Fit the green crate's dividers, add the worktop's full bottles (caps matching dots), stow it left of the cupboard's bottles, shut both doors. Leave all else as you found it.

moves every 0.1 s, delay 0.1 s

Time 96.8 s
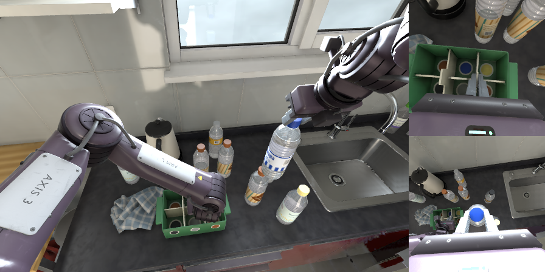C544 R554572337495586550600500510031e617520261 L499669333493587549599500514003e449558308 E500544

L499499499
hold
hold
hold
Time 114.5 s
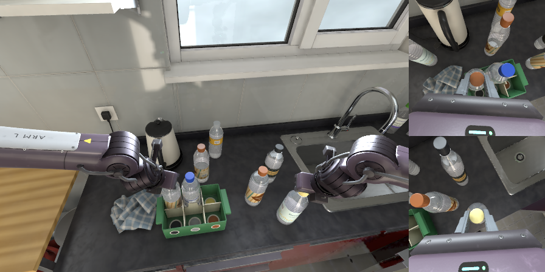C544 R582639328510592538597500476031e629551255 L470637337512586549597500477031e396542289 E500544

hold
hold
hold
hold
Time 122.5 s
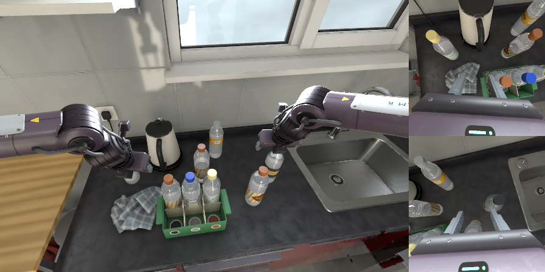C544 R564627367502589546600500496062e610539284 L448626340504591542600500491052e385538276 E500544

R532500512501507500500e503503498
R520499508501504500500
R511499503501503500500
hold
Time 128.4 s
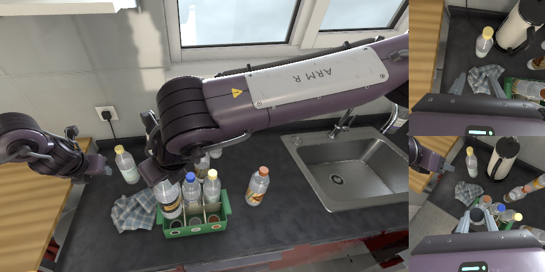C544 R473605318468589533571500570031e566522300 L416627336493591542599500516052e373548252 E500544

R501505497
hold
R502497499
hold
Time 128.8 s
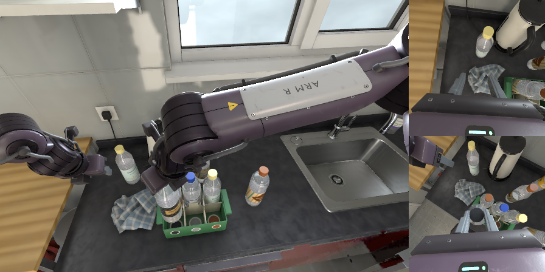C544 R473608318468589532570500571031e566523301 L416627336493591542599499516052e373548252 E500544

hold
hold
hold
R502497498
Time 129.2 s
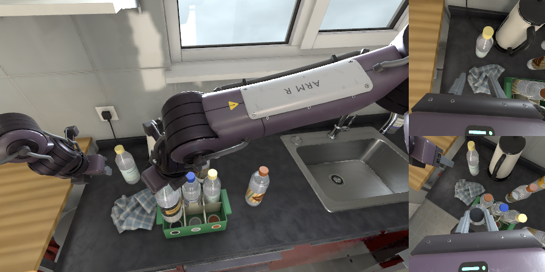C544 R473608318468589532570500571031e566523301 L416627336493591542599500516052e373548252 E500544

hold
hold
R502498499
hold
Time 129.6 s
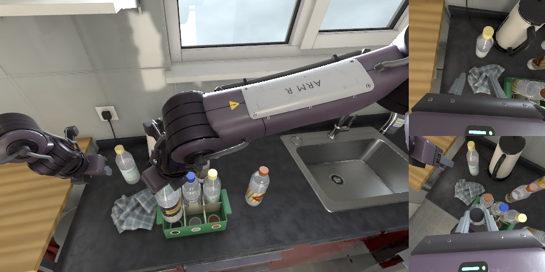C544 R473607318468589532570500571031e566523301 L416627336493591542599500516052e373548252 E500544

R502502498
R502510498501500501500
R502515498
R501515498
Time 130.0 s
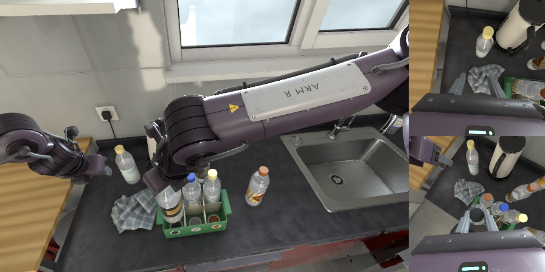C544 R473611318467589533570500571031e566526302 L416627336493591542599500516052e373548252 E500544

R501514499
R501514498
R502515498
R502516498
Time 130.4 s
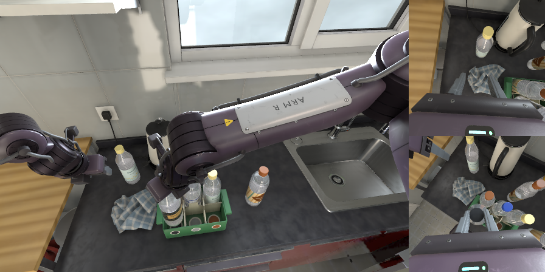C544 R473619318467589533570500571031e565530304 L416627336493591542599500516052e373548252 E500544

R501518499
R501521499
R501523499
R501523498e494514504
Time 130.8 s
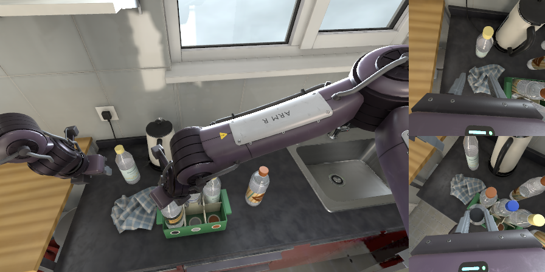C544 R473629318467589533570500571031e563536306 L416627336493591542599500516052e373548252 E500544

R502519498e495511503
R502513498e496508502
R501506499e497505501
R501501498e498501500
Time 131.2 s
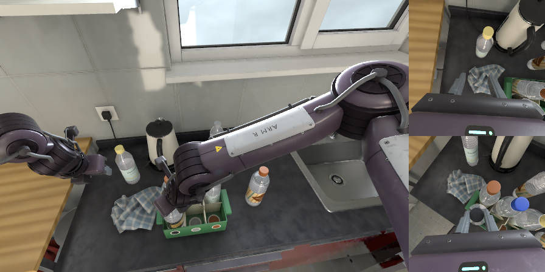C544 R473637318467589533570500571031e561539307 L416627336493591542599500516052e373548252 E500544

R502500498
hold
hold
R501498499
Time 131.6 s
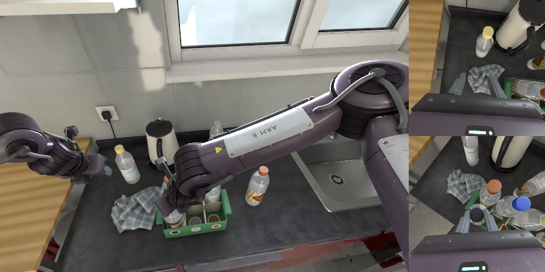C544 R473637318467588533570500571031e561539307 L416627336493591542599500516052e373548252 E500544

hold
hold
hold
hold
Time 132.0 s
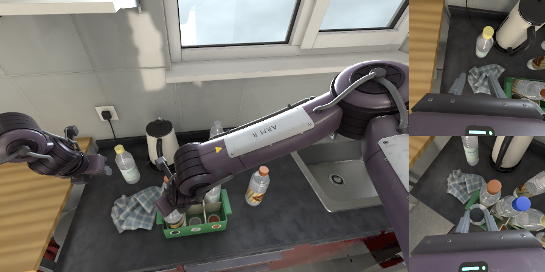C544 R473637318467589533570500571031e561539307 L416627336493591542599500516052e373548252 E500544

hold
hold
hold
hold
R501499499500500500521
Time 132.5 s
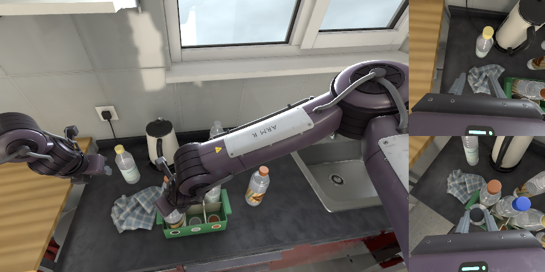C544 R473637318467589533570500571031e561539307 L416627336493591542599500516052e373548252 E500544

hold
hold
hold
hold
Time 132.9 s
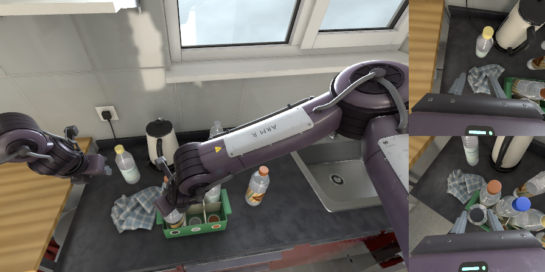C544 R473637319467589533570500571052e561539307 L416627336493591542599500516052e373548252 E500544

hold
R502492499
R502479498
R505474507500502500503
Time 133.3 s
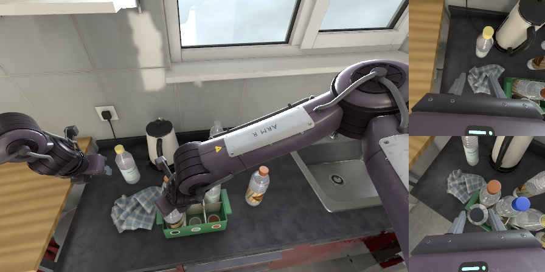C544 R474634318467589532570500571052e562536306 L416627336493591542599500516052e373548252 E500544

R512478524501505500500
R518487537501507501504
R521495543501508501500
R523499545501509501500
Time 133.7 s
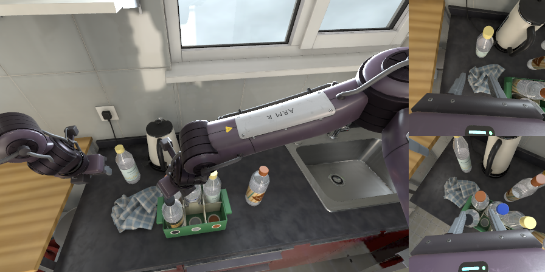C544 R479626331469588536576500565056e569534305 L416627337493591542599500516052e373548253 E500544

R523499545501509500500e509502499
R522499545501508500504e505501499
R521498544501508501500
R522499544501509501500
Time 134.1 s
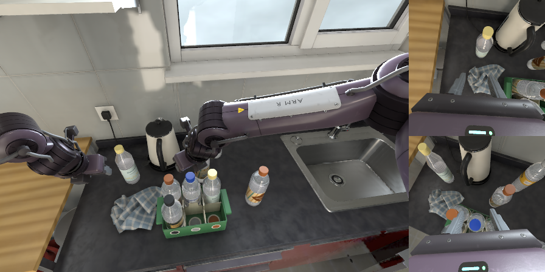C544 R487626349473588540583500556060e572535304 L416627336493591542599500516052e373548252 E500544

R523499544501509501500
R523499545501508500500
R523500545502508500500
R522500544502508501503
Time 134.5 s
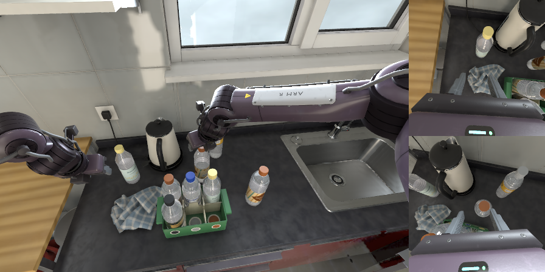C544 R498626372479587545590500543060e572539305 L416627336493591542599500516052e373548252 E500544

R522499543501507501500
R522500543501507500500e482509505
R522500544501508500500e478512505
R520500541501507501500e476514505
